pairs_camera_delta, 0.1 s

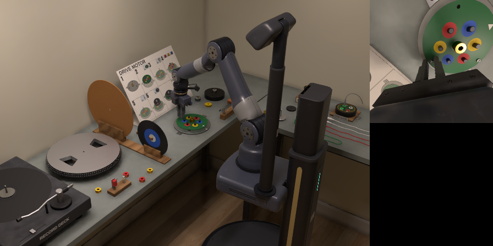R -19 -40 2454, 0 86 52, 58 42 -70, 17. Base. Camera 1261, 0 -86 -51

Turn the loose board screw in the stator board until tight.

position x=+0 y=+0 z=+0 rotation rx=-0.1 ry=-13.2 rz=-8.0 grip=-17
